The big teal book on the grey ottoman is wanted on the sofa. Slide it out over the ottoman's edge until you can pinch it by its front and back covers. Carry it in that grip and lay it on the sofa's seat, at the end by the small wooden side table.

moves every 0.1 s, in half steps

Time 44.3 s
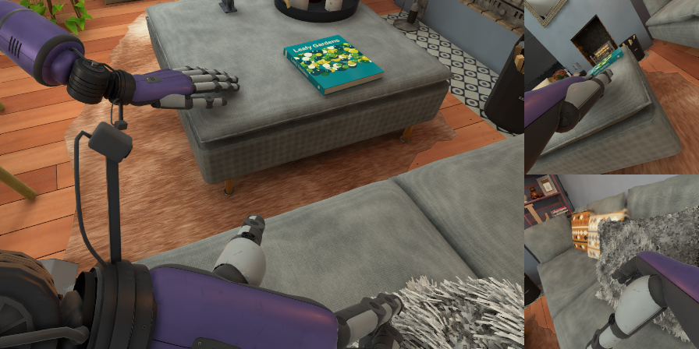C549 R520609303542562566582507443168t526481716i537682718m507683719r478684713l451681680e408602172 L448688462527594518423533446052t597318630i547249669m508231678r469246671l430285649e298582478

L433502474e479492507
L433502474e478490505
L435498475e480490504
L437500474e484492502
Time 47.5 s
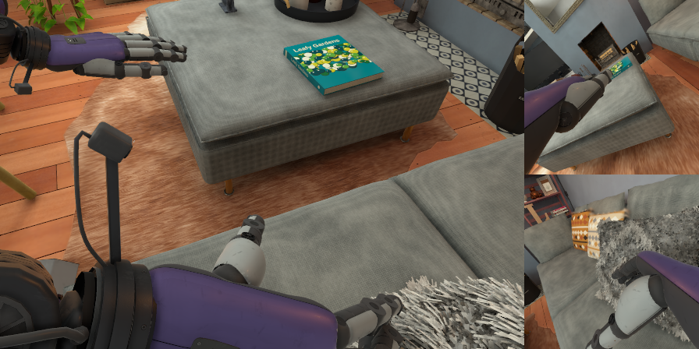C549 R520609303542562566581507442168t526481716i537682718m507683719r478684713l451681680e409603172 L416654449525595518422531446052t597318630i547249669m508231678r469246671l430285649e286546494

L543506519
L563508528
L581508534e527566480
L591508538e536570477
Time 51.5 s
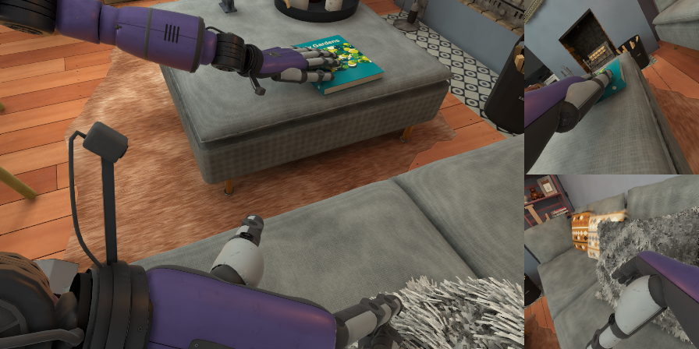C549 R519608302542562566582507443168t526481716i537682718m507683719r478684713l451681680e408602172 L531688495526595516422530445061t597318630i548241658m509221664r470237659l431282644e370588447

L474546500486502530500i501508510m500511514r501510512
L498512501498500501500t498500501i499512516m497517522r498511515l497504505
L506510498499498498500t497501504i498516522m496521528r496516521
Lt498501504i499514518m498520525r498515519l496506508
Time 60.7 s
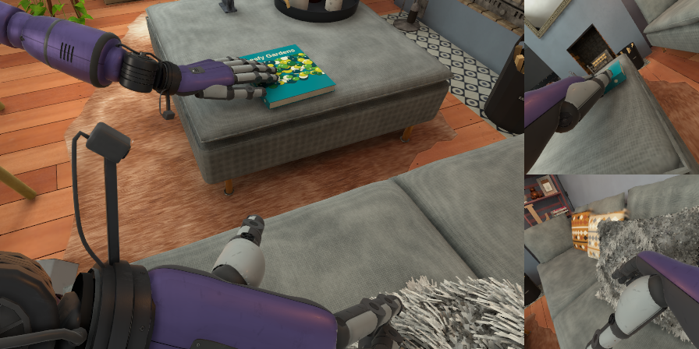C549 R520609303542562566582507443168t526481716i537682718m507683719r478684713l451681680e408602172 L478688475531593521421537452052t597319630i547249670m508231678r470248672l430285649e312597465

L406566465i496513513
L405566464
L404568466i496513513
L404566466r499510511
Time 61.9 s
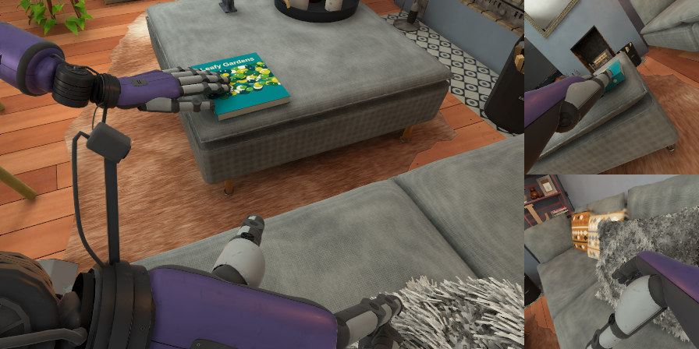C549 R520609303542562566582507442168t526481716i537682718m507683719r478684713l451681680e408602172 L443688461531593521420537453053t597319630i547248668m508230676r469246670l430285649e281593467

L424562473m498534530
L434562476i496516516r499509509
L441562479m498535531r499508508
Lr499509509
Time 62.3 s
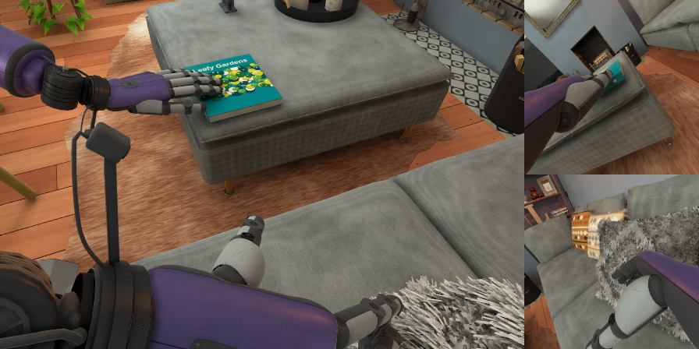C549 R520609303542562566582507442168t526481716i537682718m507683719r478684713l451681680e408602172 L437688459531593521420537453053t597319630i547248668m508230676r469246670l430285649e276591467

Li496517517r499510510
Lm498536531
L457562485m498536532
Li496518518
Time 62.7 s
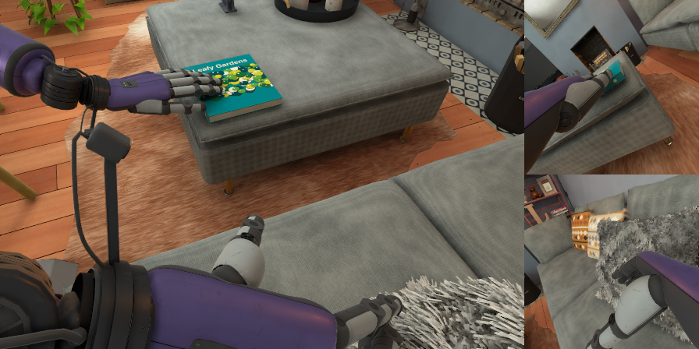C549 R520609303542562566581507442168t526481716i537682718m507683719r478684713l451681680e408602172 L437688459531593521420537453053t597319630i547248668m508230676r469246670l430285649e276591467

L459554485m498537532
L462544486r499510511
L465526489483488516500m498537532
L471508493484488513500i497518517m498537532e521492513
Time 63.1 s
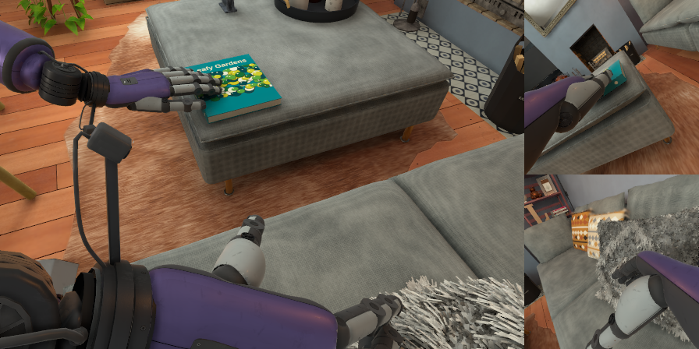C549 R520609303542562566581507442168t526481716i537682718m507683719r478684713l451681680e408602172 L436685458529594520420535452048t597319630i546253674m508235682r469251675l430285649e277590468

L484496498r500506507e528490515
L500486504487490510500i497512511m498530525r500504504e536494513
L518482512490490508500i497506506m498528522r500497496e545500509
L536484520i498503504m498520515r500492491
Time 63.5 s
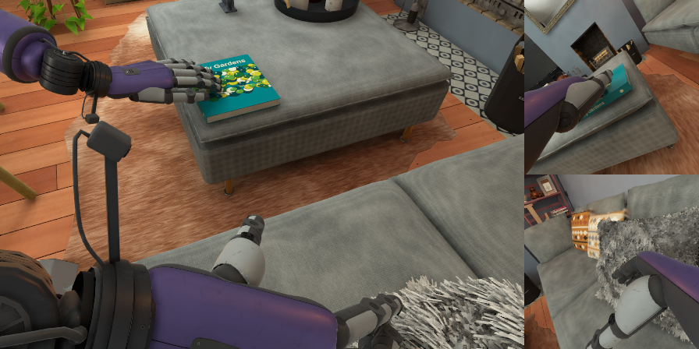C549 R520609303542562566581507442168t526481716i537682718m507683719r478684713l451681680e408602172 L440679460529594519421534450032t597319630i543265685m508255700r469253678l430285649e279587472

L549488525492492506500i501490492r500492491
L558498530i503487488m498498499r501495495
L563500532492498508500i503489489m499491494
L556496526i502493492m500488491e570504508
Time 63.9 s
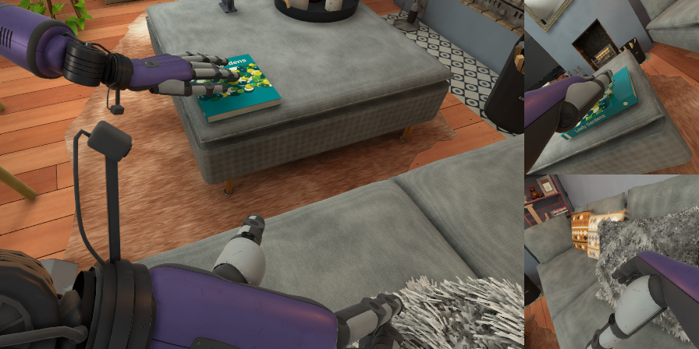C549 R520609303542562566581507442168t526481716i537682718m507683719r478684713l451681680e408602172 L452677465526595519422533447039t597319630i546252673m506255701r469246670l430285649e288590471

L537490517m500489491
L522490511i500498497m501487489
Lt501500500m501485486
L501500502m501487487
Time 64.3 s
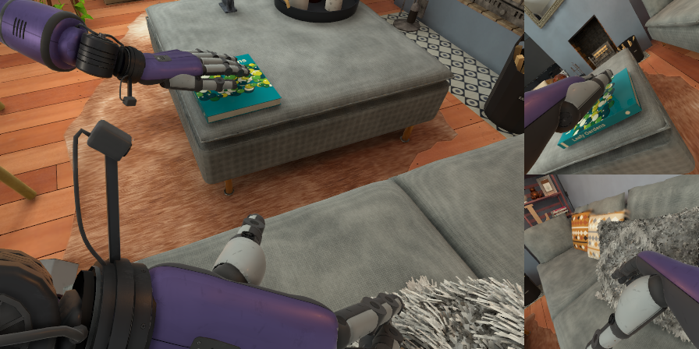C549 R520609303542562566581507442168t526481716i537682718m507683719r478684713l451681680e408602172 L457676467525595517421530447049t597318630i547249670m507237685r469246671l430285649e295589472

Lm501492491
hold
hold
hold
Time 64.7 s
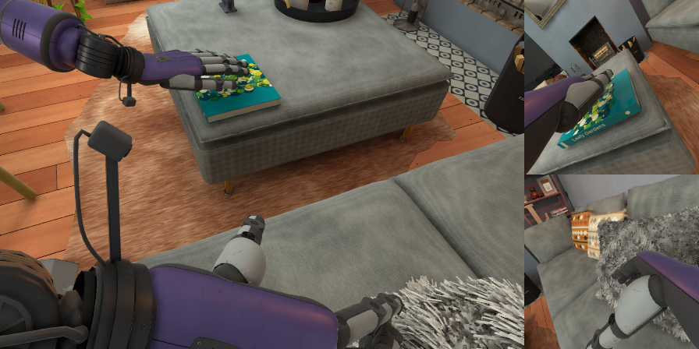C549 R520609303542562566582507442168t526481716i537682718m507683719r478684713l451681680e408602172 L457676467526595517421531447052t598318630i547249669m508232678r469246671l430285649e294589472

hold
L497502499
hold
hold
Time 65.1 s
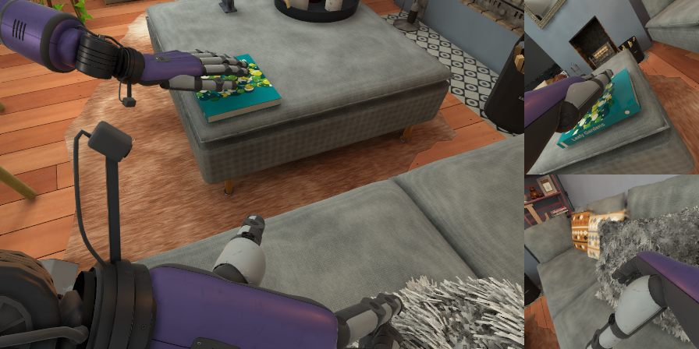C549 R520609303542562566581507442168t526481716i537682718m507683719r478684713l451681680e408602172 L457676467526595517421531447052t598318630i547249669m508232678r469246671l430285649e294589472

L498500501
hold
L497504499
L498510496
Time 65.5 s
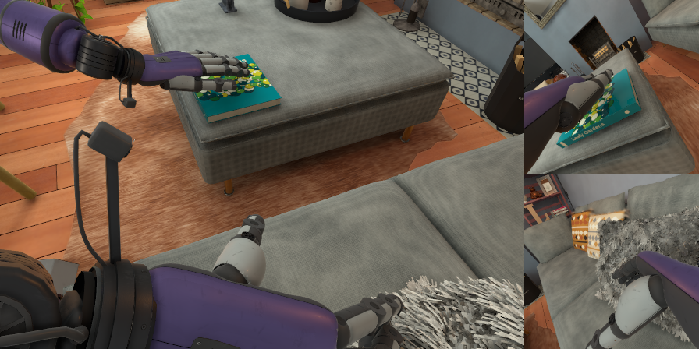C549 R520609303542562566581507442168t526481716i537682718m507683719r478684713l451681680e408602172 L457677467525595517421531447052t598318630i547249669m508232678r469246671l430285649e294589472

L498520494
L500532494
L499536492
L496534495
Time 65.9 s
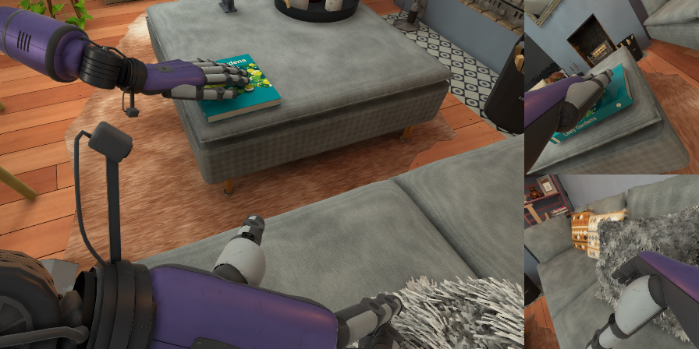C549 R520609303542562566581507442168t526481716i537682718m507683719r478684713l451681680e408602172 L457684466525595517421530447052t598318630i547249669m507231678r469246671l430285649e295593469

L497526497
L495526498e514514488
L492530497m500503503e518510490
L492532497m500504505e518512490
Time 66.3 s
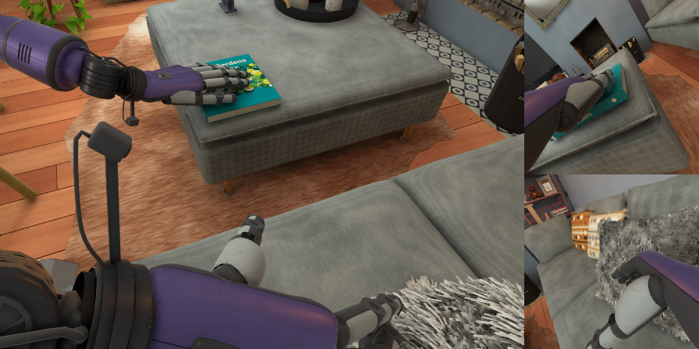C549 R520609303542562566582507442168t526481716i537682718m507683719r478684713l451681680e408602172 L457687466528594519422534447055t598318630i547246666m507228673r469244668l430285649e294596466

L490534498i500503503m501505506r500503503e520512492
L490536496i500504505e521510493
L490532496m501507509r500505506e525504498
L490528496490500513500i500506507m501508510r500506507e527500502
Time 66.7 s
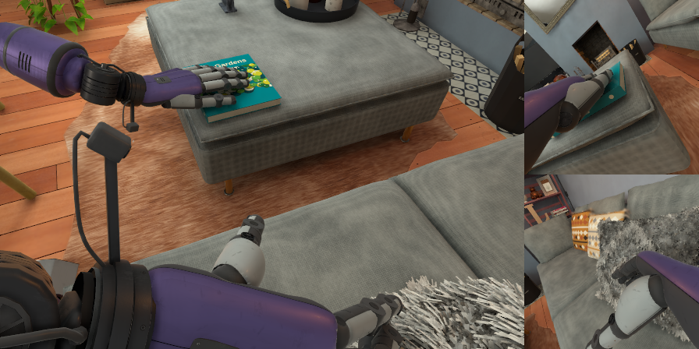C549 R520609303542562566582507442168t526481716i537682718m507683719r478684713l451681680e408602172 L457689466531593521423537448057t598318630i547245664m507226671r469242665l430285648e293598464

L490526496i500508509m501510512r500508509e528498506
Li500508510m501511513r500508509e530496509
L489528494i500508510m501512514r500509510
L486530493i500509511m501513515
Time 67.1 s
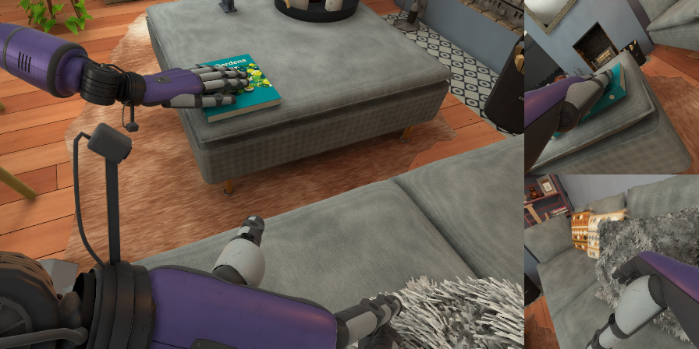C549 R520609303542562566581507442168t526481716i537682718m507683719r478684713l451681680e408602172 L457689466531593521423538449055t598318630i547246666m507228674r469244667l430285649e292599463

L485534491488500518500i501509510r500509510
L483536490486500519500m502514515r500509510
L480538489484498520500i501509510m502514515r500509511
L478542488485500521500i501510511m502515516r500510511
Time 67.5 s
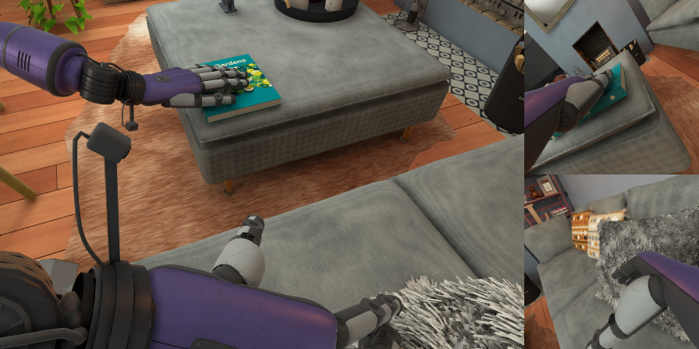C549 R520609303542562566582507442168t526481716i537682718m507683719r478684713l451681680e408602172 L457688466531593521423537448055t598318630i547246666m508228674r469244668l430285649e292598464

L475546487i500511512m501516517
L472548485m501517518r499511512
L469548483i500512513m501518519
L461548479i500513514m502519520r499512513
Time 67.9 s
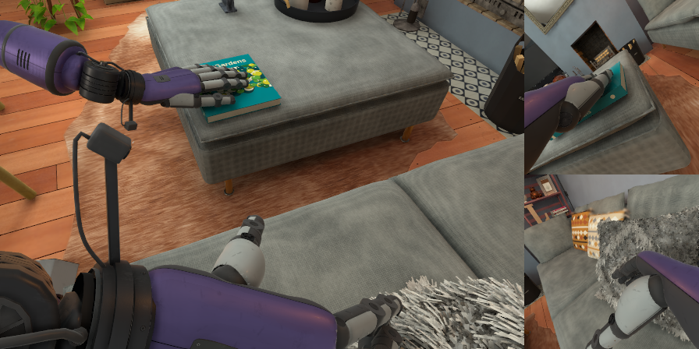C549 R520609303542562566581507442168t526481716i537682718m507683719r478684713l451681680e408602172 L456688466530593521422536449056t598318630i547246665m507227673r469244667l430285649e292598464

L450550473i500514515m502520521r499513514
L437552468i500515516m502522523r499514515
L430554466i500516517m502523524
L429554464i499517517m501524524r499515516
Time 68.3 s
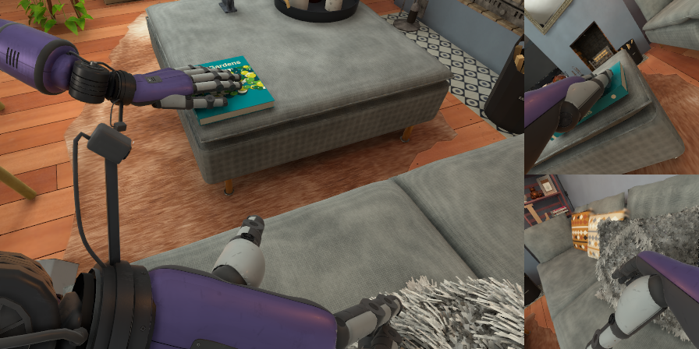C549 R520609303542562566582507442168t526481716i537682718m507683719r478684713l451681680e408602172 L450688463529593520421536450055t598318630i548246666m508227673r470244668l430285649e288596465

L430554466i499517518m501524525r498515516
L428554467i499518518m501525526r498516516
L428554467i499518518m501526526
L429554469i498518519r498515516
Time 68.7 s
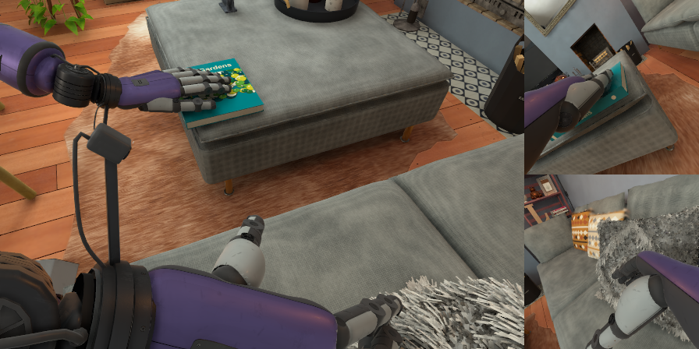C549 R520609303542562566582507443168t526481716i537682718m507683719r478684713l451681680e408602172 L442688460530593521421536451054t598318630i548248668m508229676r470246670l430285649e281595465

L431554470m500525525r497515515
L437554472i498518518m500526525r497515515
L445554477i498518518
L454554482i498518518m500526525
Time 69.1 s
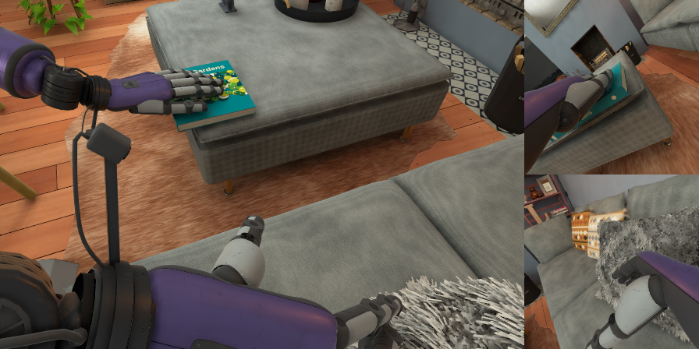C549 R520609303542562566582507442168t526481716i537682718m507683719r478684713l451681680e408602172 L437688457530593521420537452053t598318630i547248669m508230677r470247671l430285649e276593465

Lm500527525
Lr497514514
L461556484i498518518m500528525
Lm500528526
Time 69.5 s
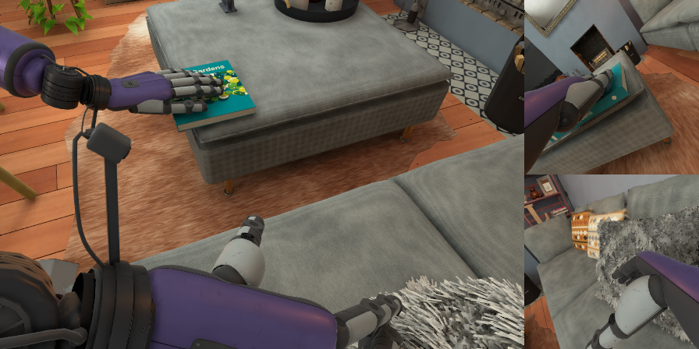C549 R520609303542562566581507442168t526481716i537682718m507683719r478684713l451681680e408602172 L437687457530593521420536452053t598318630i547248669m508230677r469247671l430285649e276593465

L461552484i498519518
L461544484m500529526
L461528484485490515500i498519518r497513513
L461510484486490512500m500528526
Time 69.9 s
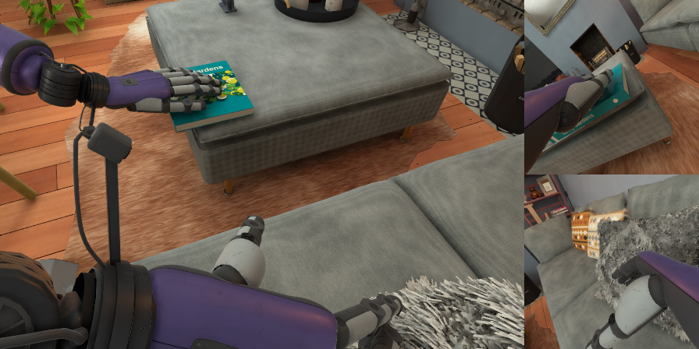C549 R520609303542562566582507442168t526481716i537682718m507683719r478684713l451681680e408602172 L436685457529594520420535451048t598318630i547253674m508235681r469251676l430285649e276592466

L467496488i497516516m500527524e512486514
L473484492489492509500i497513512r498507506e517480519
L479470496i497511510r499505505
L483460496494494507500i499503502m499519515r501492492
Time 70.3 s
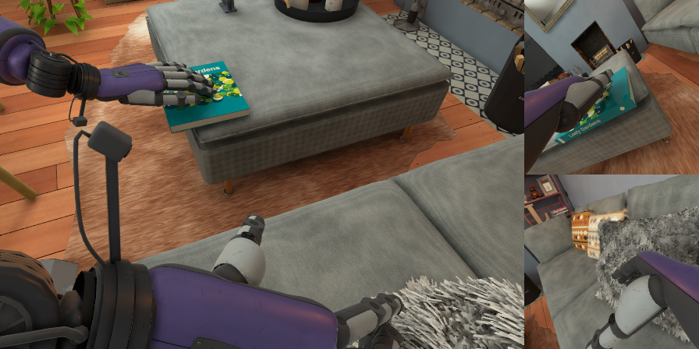C549 R520609303542562566582507442168t526481716i537682718m507683719r478684713l451681680e408602172 L432678455527595518421533449032t598318630i544268688m509253698r467260684l430285649e274587470

L480448493i501492493r502488488
L467438488i502486487m499503502r502489489
L454430484499498503500i502486486m500483487e491456530
L447428481i501491490m500478483r500498498e490450532
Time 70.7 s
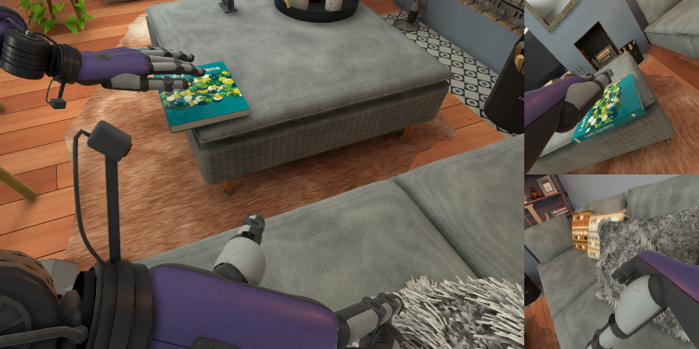C549 R520609303542562566582507442168t526481716i537682718m507683719r478684713l451681680e408602172 L425664452527595517421532447041t598318630i546252672m508250696r469247671l430285649e271578475

L446434479m500482485e490454528
L454444482500500504500m500487486e496462521
L465460489e504474516
L475474493m500495494e513488510
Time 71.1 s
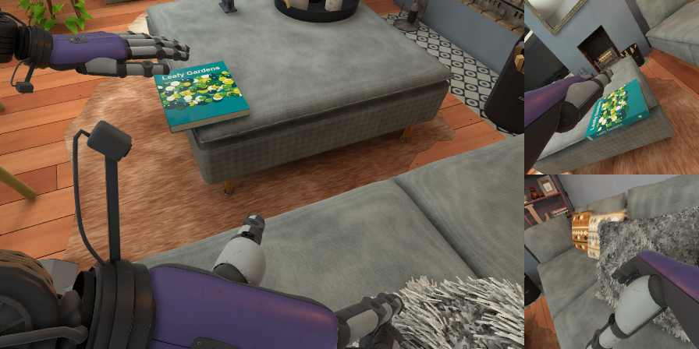C549 R520609303542562566582507442168t526481716i537682718m507683719r478684713l451681680e408602172 L417653448527595517421532447051t597318630i546249669m508233679r469246671l430285649e265567480

L485486495e516500506
Le519508503
hold
hold
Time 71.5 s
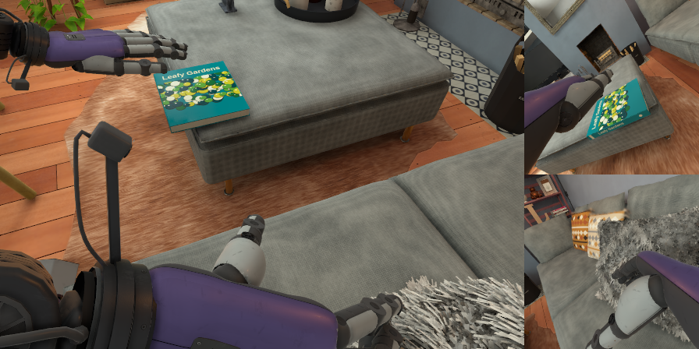C549 R520609303542562566581507442168t526481716i537682718m507683719r478684713l451681680e408602172 L416652448526595517421531447052t597318630i546249669m508231678r469246671l430285649e266565481

hold
hold
hold
Lt517512506i499508510m500504505r500501501
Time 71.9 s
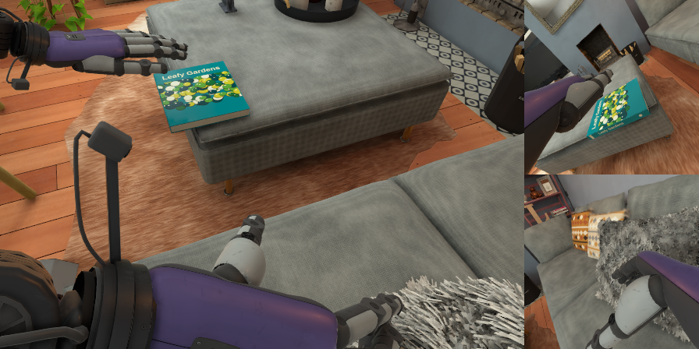C549 R520609303542562566581507442168t526481716i537682718m507683719r478684713l451681680e408602172 L416652448526595517421531447052t598319631i546250670m508232678r469246671l430285649e266565481

Lt539553534i495528528m500524521r502510510l501502503
Lt525604565i492551540m499544529r505525522l506510513
L496500502t464641577i493552533m499563529r507548533l514523524
Lt400639550i496530516m500546515r506545526l516524522
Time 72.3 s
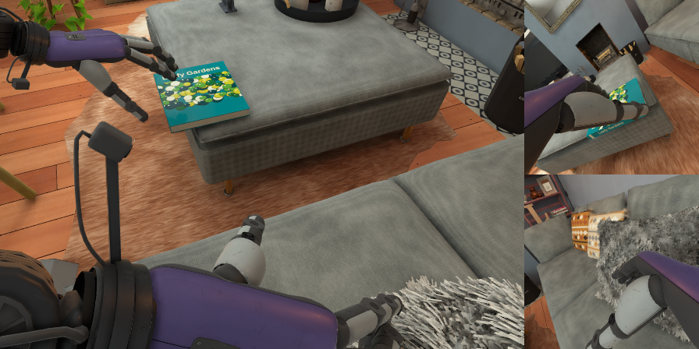C549 R520609303542562566581507442168t526481716i537682718m507683719r478684713l451681680e408602172 L415652448525595517421530447127t603453712i538307714m507293714r475288702l442303669e266565482

Lt414588518i498512505m500529509l512522516
Lt453532500i499508503m500517503r502520507l506512508
Lt489515496m500511502r501513504l502505504
Lt490508498l502501501
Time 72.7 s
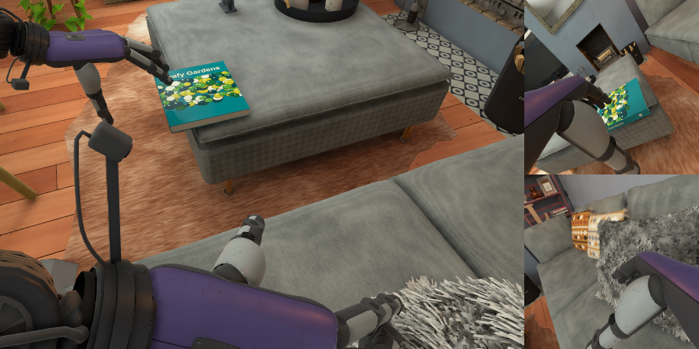C549 R520609303542562566582507442168t526481716i537682718m507683719r478684713l451681680e408602172 L415652448525595517421530447168t534515717i537317718m507316719r478315713l450319679e266565482

hold
hold
L496498500505504502500t499497501i500509502m500505500r500505500l500503502
L494498500509510507500t500488501i500517501m500512500r500512500l500509505
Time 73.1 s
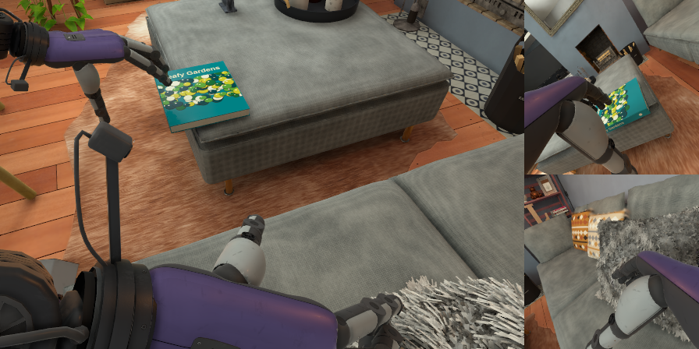C549 R520609303542562566581507442168t526481716i537682718m507683719r478684713l451681680e408602172 L415652448525595519419531450168t527517717i537324719m507320719r478319713l451321681e266564482

L492500501518518512500t500489501i500515501m500512500r500512500
L490500502525524520500t500489500i500511499m500512500r500512500l501510505
L489500500529530523500i500512500m500512500r500512500l501510504
L489500500530532525500i500512500m500512500r500512500l501509504
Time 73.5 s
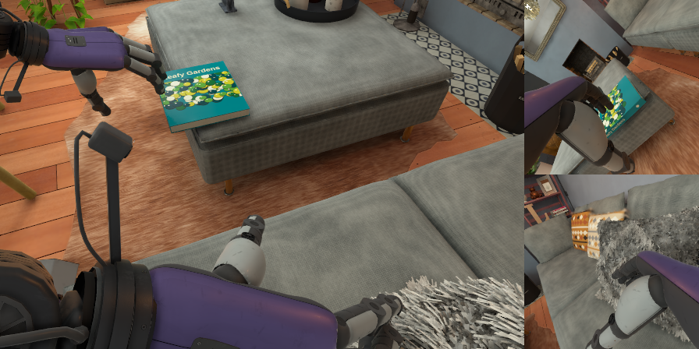C549 R520609303542562566581507442168t526481716i537682718m507683719r478684713l451681680e408602172 L413652449516593534407526473136t527503718i536343719m507338719r478337713l452336688e273558487

L488502503531534524500t499494498i500513500m500512500r500512500l500506503
L490504502531534524500t499487500i500512500m500512500r500512500l500512503
L490506502530534525500t500486500i500512500m500512500r500512500l500510502
L490506502529534523500t500487500i500512500m500512500r500512500l500511500
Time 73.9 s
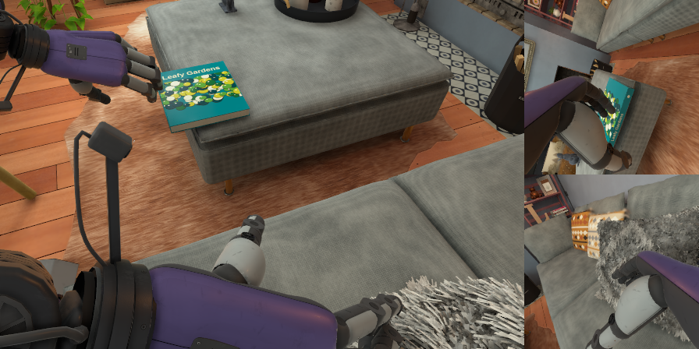C549 R520609303542562566581507442168t526481716i537682718m507683719r478684713l451681680e408602172 L411653451510583554401511502106t526489717i536360719m507354719r478353713l453353694e280554490

L491506504529534523500t500488500i500512500m500512500r500512500
L490508502529534523500t500488500i500511500m500512500r500512500
L490510502528534521500t500488500i500505500m500512500r500512500l499507499
L493510503530534520500t500489500i500503500m500505500r500505500l500511500
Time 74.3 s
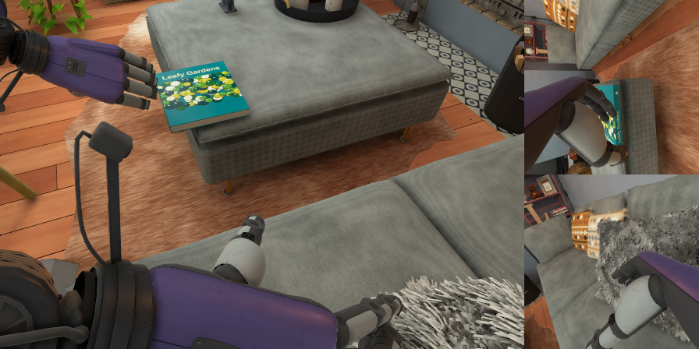C549 R520609303542562566581507442168t526481716i537682718m507683719r478684713l451681680e408602172 L409654453513570571405490528076t526473717i536372719m507370719r478369713l452360691e285554491

L493510503530534520500t500489500m500504500r500504500l500510500
L493512503528534521500t500499500i500502500m500501500
L492514506528536521500t501492499i500506499m500505499l500502500
L494514507530536520500t500501500i501500500m499500500
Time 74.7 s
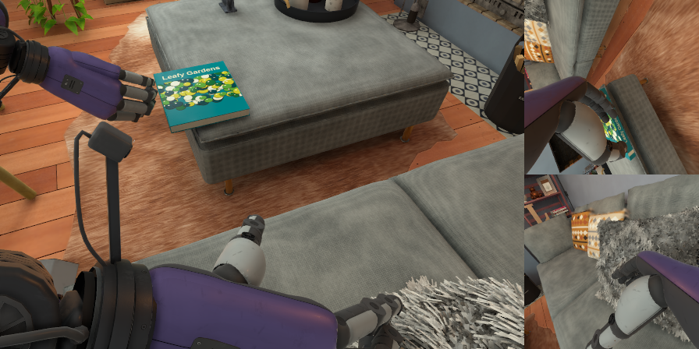C549 R520609303542562566581507442168t526481716i537682718m507683719r478684713l451681680e408602172 L409656454524553581419465547063t527465717i536376719m507373719r478371713l452367691e287554491

L495514509530534520500t501490499i500503500m500502500
L495512509530534520500t500499501i500496501m500499501
L495514509527536519500t500495500i500501500m500501500
L496514510529536518500t499503501i500497500m500499500
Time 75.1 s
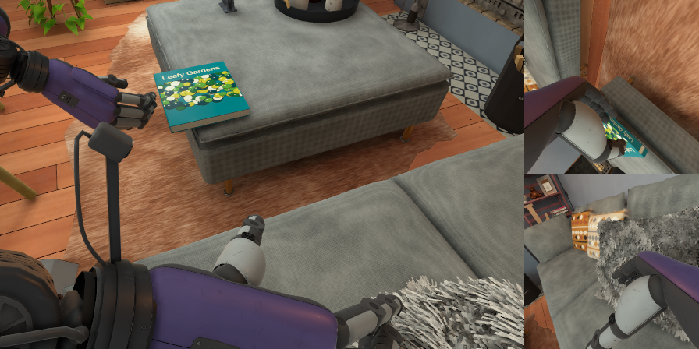C549 R520609303542562566581507442168t526481716i537682718m507683719r478684713l451681680e408602172 L409658456540537584440442555061t527461717i537375719m507373719r478371713l452368691e289554492

L497514514530536520500
L499516513530536520500
L499514513529534518500
L499516513529534518500
